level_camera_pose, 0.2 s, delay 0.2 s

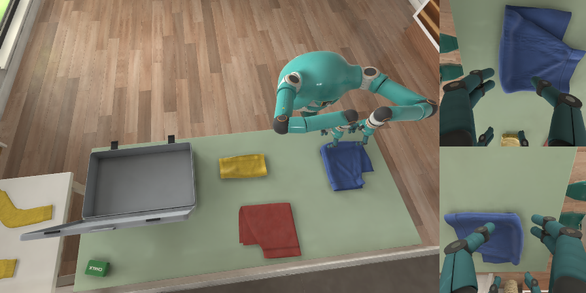R 599 1097 543, 0 100 0, -15 0 99, 61, tips 0 -40 146, 12 39 147, -12 39 147. L 758 1097 558, 1 100 -1, 15 -1 -99, 61, tips 0 40 145, 12 -39 146, -12 -39 147. Base. Camera 1269, 0 91 42, 100 0 0
R650774386500600500485500599061t500500500i500500500m500500500 L690774389501600499515499401061t500500500i500500500m500500500 B500500500

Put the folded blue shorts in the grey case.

R650774386500600500485500599062 L690774389501600499515499401062 B500542499
